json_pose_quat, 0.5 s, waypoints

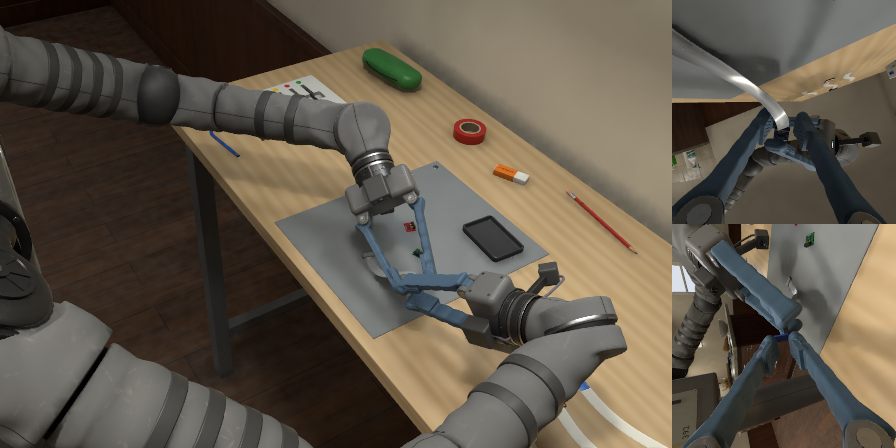R 544 -144 73, -29 86 -41, 35 -31 -89, 14. L 564 -114 62, -12 -90 -43, 83 -33 45, 27. Camera 110 -704 799, 36 66 -66, 89 -46 3
{"right": {"position": [0.544, -0.144, 0.073], "rotation": [0.541, -0.808, -0.232, 0.024], "gripper": 0.014}, "left": {"position": [0.564, -0.114, 0.062], "rotation": [0.444, 0.759, 0.374, -0.296], "gripper": 0.027}}

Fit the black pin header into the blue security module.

{"right": {"position": [0.544, -0.142, 0.073], "gripper": 0.008}, "left": {"position": [0.563, -0.116, 0.061], "rotation": [0.444, 0.759, 0.373, -0.296], "gripper": 0.009}}
